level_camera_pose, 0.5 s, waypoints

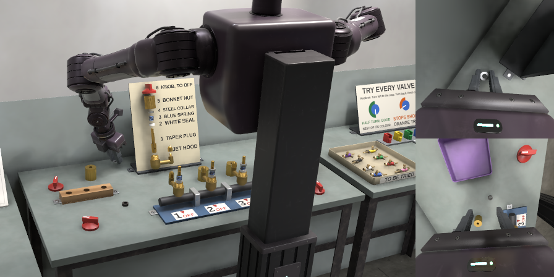R 254 740 1772, 0 100 0, 34 0 -94, 54. L -265 868 1787, 22 91 34, 84 1 -55, 19. Base. Camera 896, 2 40 92, 100 -6 0
R563685693500600500534500406054 L434717697522591534584501445019 B500500500

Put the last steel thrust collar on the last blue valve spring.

L458692662533591524559500419015
